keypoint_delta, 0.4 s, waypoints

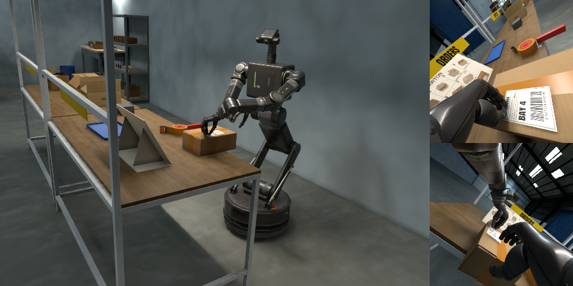R 163 563 2039, -44 83 -34, -65 -56 -51, 59, tips 15 10 125, 21 84 125, 4 84 125, -13 85 121, -27 86 109. L -8 590 1902, -13 99 5, 91 14 -40, 3, tips 12 -38 124, 21 -56 126, 4 -56 125, -13 -57 122, -27 -59 109. Base. Camera 1491, 2 32 95, 100 -5 0

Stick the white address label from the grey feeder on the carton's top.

R517569512530509523513524514t500500500i500500500m500500500r500500500l500501500 L501506500507502497495500503t504507502i500500500m500500500r500500500l500500500 B500500500
